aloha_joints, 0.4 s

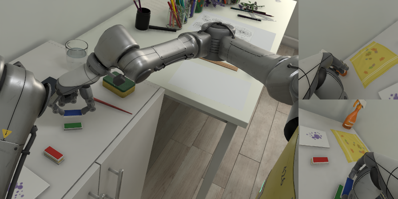R joints 59 55 -58 121 56 -66 39, 624 -112 59, 0 0 -100, 78 63 -1, 26, tips 15 22 123, 17 79 123, 7 48 70, -11 45 62. L joints 55 38 -23 120 43 -116 53, 644 200 204, 0 0 -100, -100 0 0, 104, tips 9 10 133, 25 -112 135, 6 -113 135, -11 -113 131. Torso joints 601. Camera 223 410 656, 27 -73 -62, -88 -45 15
[0.961, 0.663, -0.395, 2.094, 0.751, -2.019, 0.924, 1.00, 0.009, 0.010, 0.133, 0.025, -0.112, 0.135, 0.006, -0.113, 0.135, -0.011, -0.113, 0.131, 1.027, 0.952, -1.012, 2.110, 0.979, -1.148, 0.688, 0.25, 0.015, 0.022, 0.123, 0.017, 0.079, 0.123, 0.007, 0.048, 0.070, -0.011, 0.045, 0.062, 0.601]

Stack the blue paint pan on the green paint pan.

[0.961, 0.663, -0.395, 2.094, 0.751, -2.019, 0.924, 1.00, 0.009, 0.010, 0.133, 0.025, -0.112, 0.135, 0.006, -0.113, 0.135, -0.011, -0.113, 0.131, 1.026, 0.954, -1.010, 2.101, 0.988, -1.133, 0.664, 0.10, 0.015, 0.026, 0.121, 0.017, 0.075, 0.122, 0.007, 0.048, 0.070, -0.011, 0.045, 0.062, 0.601]
